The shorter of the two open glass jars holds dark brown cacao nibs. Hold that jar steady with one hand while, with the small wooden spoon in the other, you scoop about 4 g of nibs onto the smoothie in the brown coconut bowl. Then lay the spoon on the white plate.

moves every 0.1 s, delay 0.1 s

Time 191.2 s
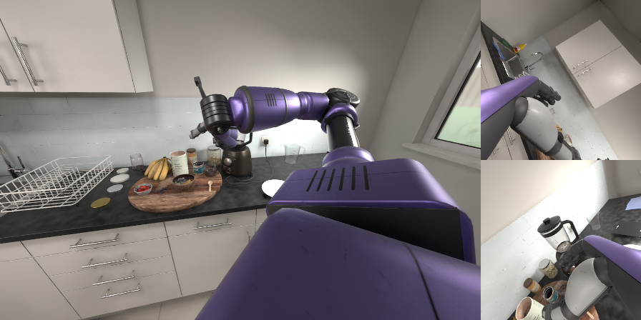C525 R459562446439551561576515563111t526512718i541649720m511649719r483570616l463568605e588514408 L369554296544486589590499456168t526518716i537318718m507317719r478316713l451319680e390668155

R494537518495515492500t500501500i501500500m500499500r500501500l501500500
R493537515495515493500t500510500i500497500m500497500r500501498l501500499e428470498
R493534513496515493500t500501500i500503500m500503501r500500502l500500502e426470494
R494532511496514493500m500503500l500500501e425474491
R494531509495513493500t500497500i500502500e429485492
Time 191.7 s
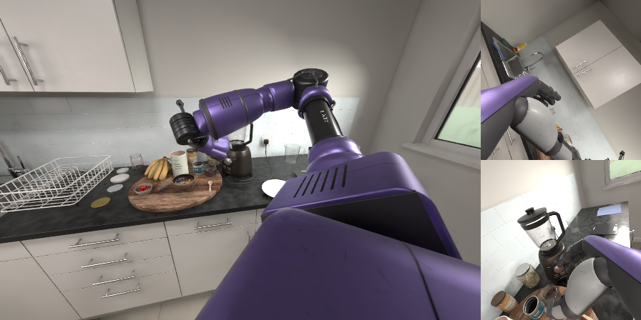C525 R457581455463561570591509539102t527518718i541646720m511646719r483571614l463569603e563502407 L369553296544486589590500456168t526518716i537318718m507317719r478316713l451319680e390668155

R494530509495512494500
R495529509496510495500
R495527510497507497500
R496525511498504498500
R498523513498501499500
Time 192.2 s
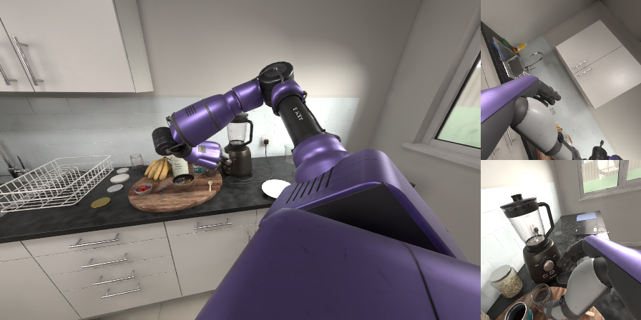C525 R455600462489568572599501515107t526516718i541648720m511649719r483570616l463568604e533502405 L369554296544486589590499456168t526518716i537318718m507317719r478316713l451319680e390668155

R499522515499499500500e480520506
R499521516e483521507
R499521515
R499519515
R500515512500499501500
